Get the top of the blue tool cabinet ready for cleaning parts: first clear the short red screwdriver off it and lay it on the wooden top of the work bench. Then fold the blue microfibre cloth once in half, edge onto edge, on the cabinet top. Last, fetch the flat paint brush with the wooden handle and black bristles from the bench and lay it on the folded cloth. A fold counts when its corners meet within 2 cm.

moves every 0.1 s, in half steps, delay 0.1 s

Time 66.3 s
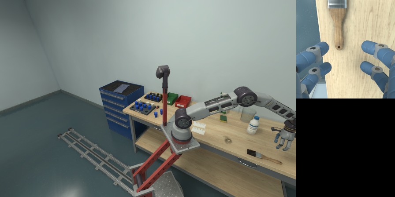C529 R739710421500600500553500585048t518468646i518532646m482532647r482468646e654610436

hold
hold
hold
R493520499
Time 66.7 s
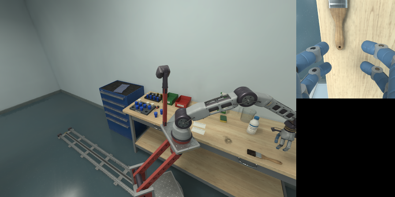C529 R738710421500600500553500585048t518468646i518532646m482532647r482468646e653610436

R487540497500502500500
R483556496500504500500
R483558496500504500500
R483554499500504500500
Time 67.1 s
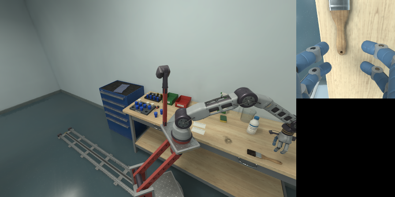C529 R736718420500600500554500584048t518468646i518532646m482532647r482468646e654611435

R484546497
R488534498500502500500
R491528498
hold
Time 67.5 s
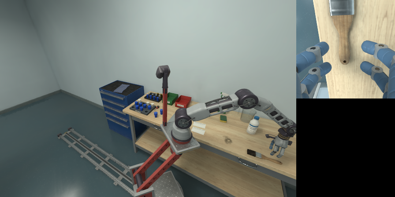C529 R733726419500600500556500583048t518468646i518532646m482532647r482468646e655613434

R498506499
hold
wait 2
R496522499
R493544499501502498500
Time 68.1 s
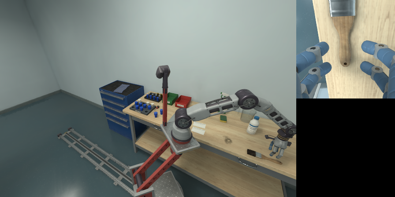C529 R733728419500600500556500583048t518468646i518532646m482532647r482468646e655614434

R490560499
R493556499
R496552499
R498544499
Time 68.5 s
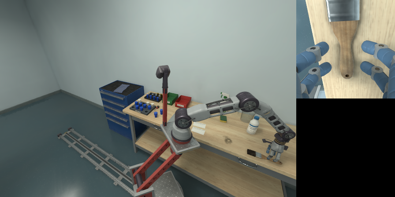C529 R731739419500600500557500582048t518468646i518532646m482532647r482468646e657618433

R500530500
R500522500
R500510500
hold
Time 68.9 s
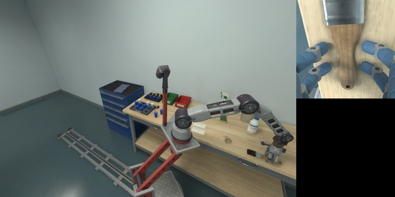C529 R731745419500600500557500582048t518468646i518532646m482532647r482468646e659622433

hold
R500502500
R500506500
R500510500
R500512500
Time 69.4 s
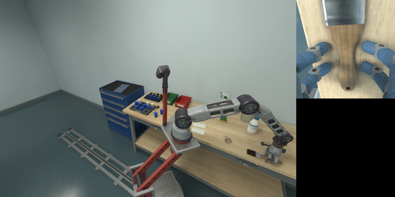C529 R731746419500600500557500582048t518468646i518532646m482532647r482468646e659623433

R500500500
hold
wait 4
Rt500503500i500497500m500497500r500503500
R500498500t500507500i500493500m500493500r500507500
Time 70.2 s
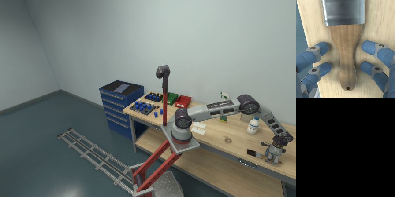C529 R731746419500600500557500582048t518468646i518532646m482532647r482468646e659623433

Rt500510500i500490500m500490500r500510500
Rt500511500i500489500m500489500r500511500
Rt500511500i500488500m500488500r500511500
Rt500510500i500489500m500489500r500511500
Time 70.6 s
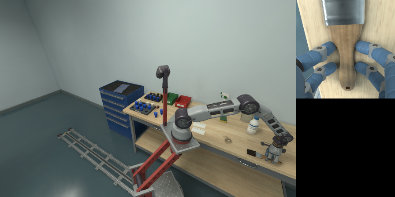C529 R731746419500600500557500582028t518479647i518522647m482521647r482478646e659623433

Rt500504498i500493497m500495498r500505498
Rt500509495i500485493m500487493r500512494
Rt500513494i500480491m500482491r500516492
Rt500511495i500484493m500486494r500514494
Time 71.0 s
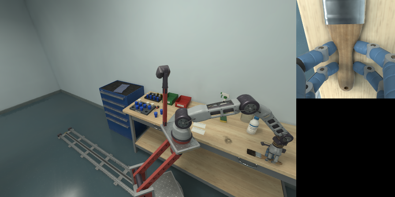C529 R731746419500600500557500582024t518480646i518520646m482518646r482481646e659623433

Ri500485494r500513495
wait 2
R500480500500496500500
R500456500500492500500
R500426500500486500500
R499408502500482500500t500512496i500484494m500486495r500514495
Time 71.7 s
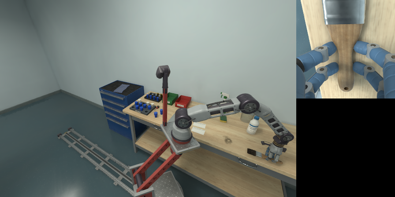C529 R731742419501600500554500584024t518480646i518520646m482518646r482481646e658620433

R496390507500480500500t500514495i500481493m500483494r500517494
R490382518499478502500t500515494i500479491m500481492r500519492
R479390543500476503500t500516494i500478491m500480492r500520492
R466406568502476501500
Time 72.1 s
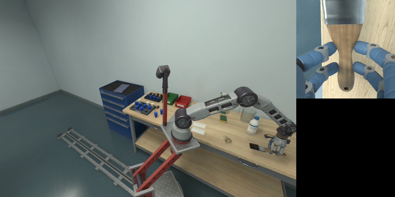C529 R730722421501600500543500590024t518480646i518520646m482518646r482481645e652607435

R454436592500476500500
R446464604500476500500
R443488611499476502500
R441496613500476503500
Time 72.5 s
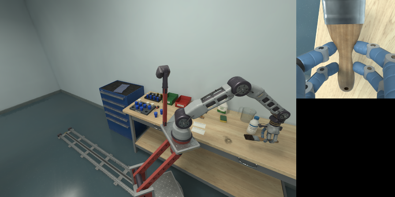C529 R722708437501600500527500596023t518480646i518520646m482518646r482482645e643593444

R442498616502476501500
R443500614502476501500
R440500614500476500500
R441500613500476500500
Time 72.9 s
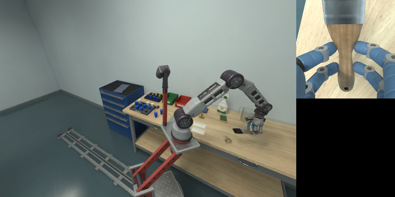C529 R710707460500600500510500599023t518480646i518520646m482518646r482482645e636585456

R440500614502476501500
R443500614502476501500
R442500616502476501500
R441498613500476500500
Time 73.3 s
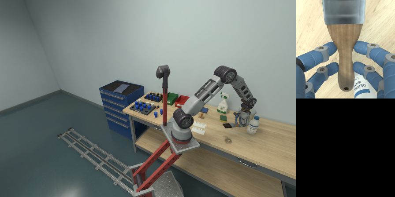C529 R698707482500600500494500600023t518480646i518520646m482518646r482482645e630581467

R440500614500476500500
R442500616502476501500
R443498614502476501500
R441498613502476501500
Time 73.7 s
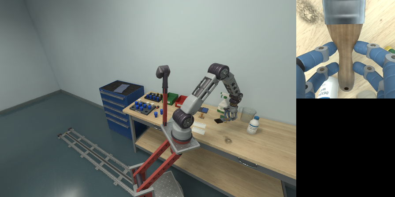C529 R686707505501600500477500597023t518480646i518520646m482518646r482482645e623579479

R440500614500476500500
R440500614502476501500
R441500613502476501500
R443498611502476501500
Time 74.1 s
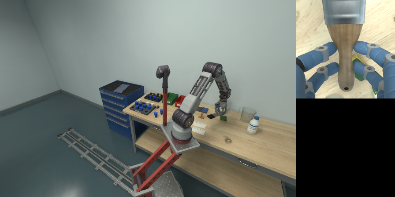C529 R674707528500600500461500592023t518480646i518520646m482518646r482482645e618579490

R444500607500478500500
R449500601500480500500
R455500588500482500500
R461498577502484501500
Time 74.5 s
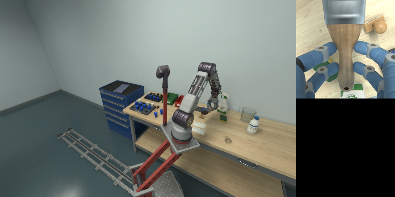C529 R663707549500600500447501585023t518480646i518520646m482518646r482482645e612581501

R467500561502486501500
R473502548502490501500
R485500527500494500500
hold
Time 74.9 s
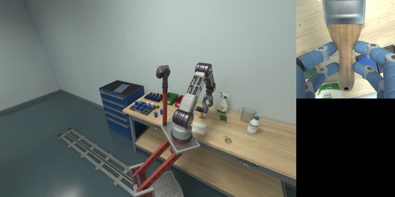C529 R657707561500600500440500580023t518480646i518520646m482518646r482482645e609584507

hold
hold
hold
B499501500
B497503502
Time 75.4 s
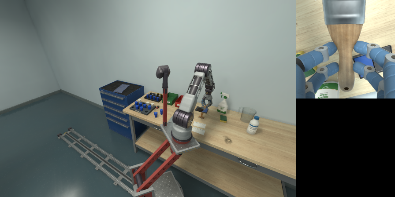C529 R656707563500600500438500579023t518480646i518520646m482518646r482482645e609584508

B494507504
B491512506
B487516508
B484520510
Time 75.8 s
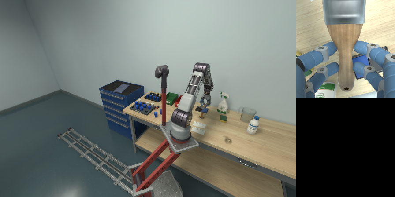C529 R652707566500600500438500578023t518480646i518520646m482518646r482482645e606584511

B481524512
R500500503 B478528514
B475532516
B473537518
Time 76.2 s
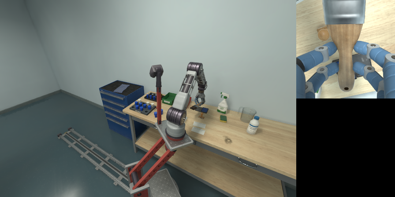C529 R638707577500600500435500576023t518480646i518520646m482518646r482482645e594584520

B471541519
R500500500 B469544521
B467547522
B465551524
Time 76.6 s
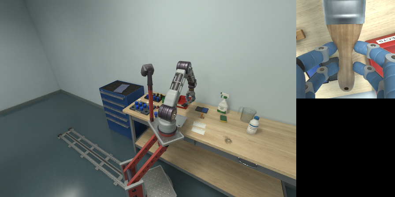C529 R615707595500600500431500573023t518480646i518520646m482518646r482482645e574584535

B464556525
B464559527
Rt501516493i499477490r499519492 B464562527
B463564528
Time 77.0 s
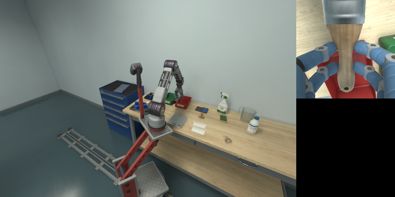C529 R584707618500600500426500568023t518480646i518520646m482518646r482482645e547584555

B463567529
B464569530
B465572530
B466573531
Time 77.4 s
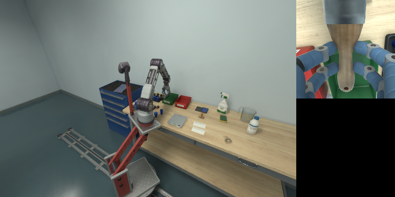C529 R547707644500600500421500562023t519481646i518520646m482518646r482482645e515584578

B467574531
B468575531
B470576530
B472576531
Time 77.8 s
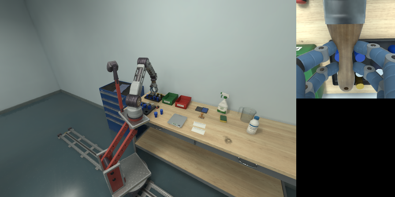C529 R507707670500600500416500555023t519481646i518520646m482518646r482482645e480584602

B474575530
B477574530
B479573529
B480571529
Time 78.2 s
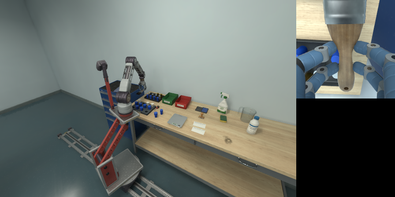C529 R466707695500600500412500547023t519481646i518520646m482518646r482482645e446584625

B482569527
B485566526
B487563525
B488560524
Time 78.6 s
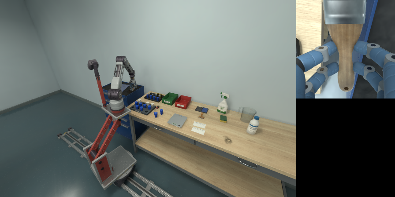C529 R430707716500600500409500541023t519481646i518520646m482518646r482482645e414584645

B490557522
B492553521
B493548519
B494544518
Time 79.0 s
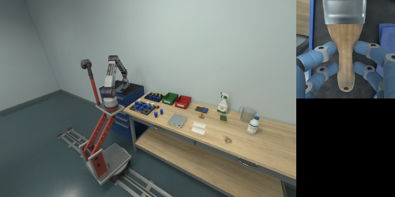C529 R399707733500600500406500535023t519481646i518520646m482518646r482482645e388584661

B496539516
B497535514
B497530511
B498525509
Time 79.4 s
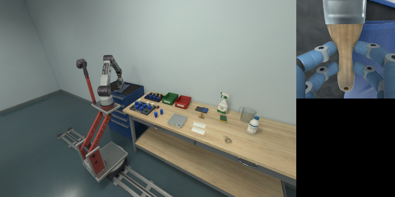C529 R377707744500600500405500530023t519481646i518520646m482518646r482482645e370584672

B498519508
B499514506
B500509504
hold
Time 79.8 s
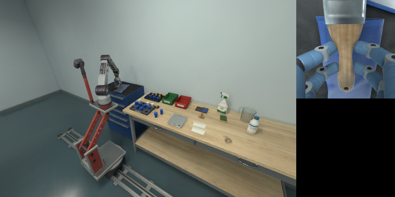C529 R367707749500600500404500528023t519481646i518520646m482518646r482482645e360584677

hold
hold
hold
hold
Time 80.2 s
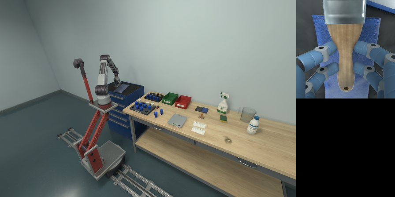C529 R365707750500600500404500528023t519481646i518520646m482518646r482482645e359584678

R506504521
R515508544500502500500
R524516570
R527518583500502500500
R531522597500502500500
